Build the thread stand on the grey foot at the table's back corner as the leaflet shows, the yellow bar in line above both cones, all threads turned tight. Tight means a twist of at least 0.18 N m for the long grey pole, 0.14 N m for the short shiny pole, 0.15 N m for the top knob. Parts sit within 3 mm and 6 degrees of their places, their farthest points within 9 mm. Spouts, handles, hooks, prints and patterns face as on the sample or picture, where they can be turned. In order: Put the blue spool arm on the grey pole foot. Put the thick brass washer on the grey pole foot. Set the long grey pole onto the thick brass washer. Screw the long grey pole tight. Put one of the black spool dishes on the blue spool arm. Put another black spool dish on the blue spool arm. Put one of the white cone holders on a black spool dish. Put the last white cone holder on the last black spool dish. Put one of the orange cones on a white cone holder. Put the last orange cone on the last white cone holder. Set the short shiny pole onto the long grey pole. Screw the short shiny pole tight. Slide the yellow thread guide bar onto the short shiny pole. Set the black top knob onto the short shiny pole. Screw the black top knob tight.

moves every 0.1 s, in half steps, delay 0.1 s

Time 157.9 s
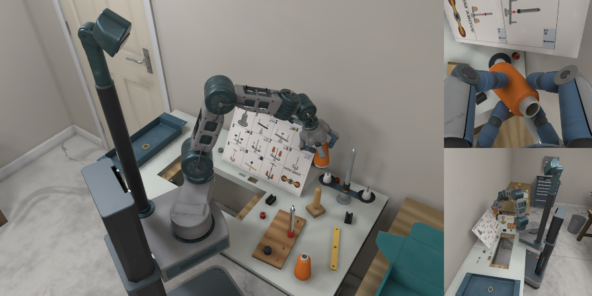C540 R585740524536589527593465493043t500469656i529500656m500531657r469500656e496660497

R526536503510498502500
R509530504
hold
hold
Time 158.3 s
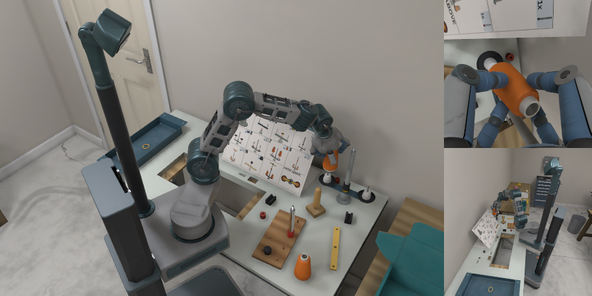C540 R590747524534588532594467493043t500469656i529500656m500531657r469500656e503662496

hold
hold
hold
R500500500502498500500
R498506500
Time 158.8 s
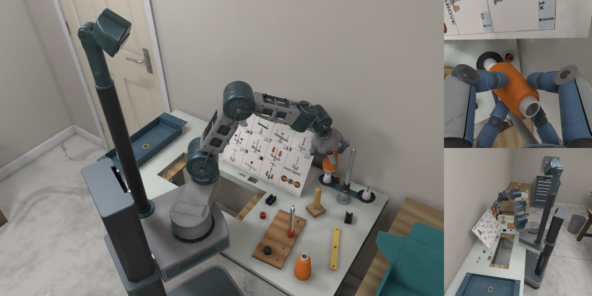C540 R590747525534588533594467493043t500469656i529500656m500531657r469500656e503662496

R498516500498500498500
R496528501499500496500
R496538501
R500548498t500512496i482500493m499478490r520500491
